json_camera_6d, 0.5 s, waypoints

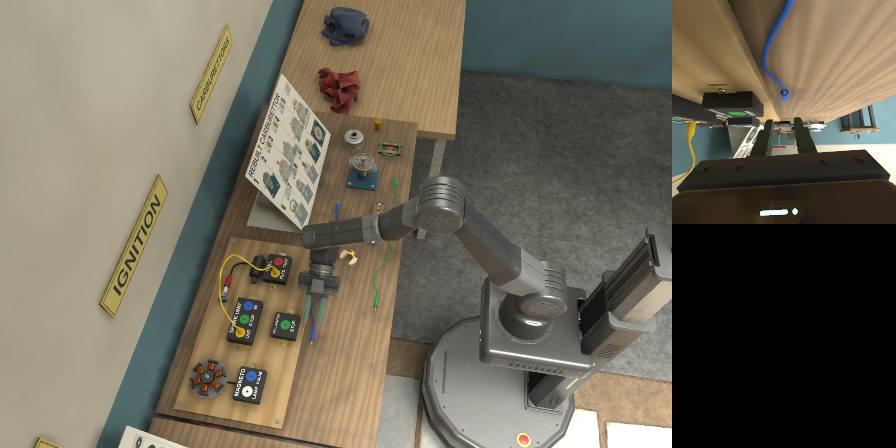R -62 256 1450, -16 99 5, 98 16 -6, 28. Base. Camera 1420, -3 -54 -84
{"arm": {"position": [-0.062, 0.256, 1.450], "rotation": [0.070, -0.036, 0.997, 0.984, 0.164, -0.063], "gripper": 0.028}, "base": [0.000, 0.000, 0.000]}

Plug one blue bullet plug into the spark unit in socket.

{"arm": {"position": [-0.059, 0.302, 1.484], "rotation": [0.162, -0.023, 0.987, 0.968, 0.198, -0.154], "gripper": 0.028}, "base": [0.000, 0.000, 0.000]}
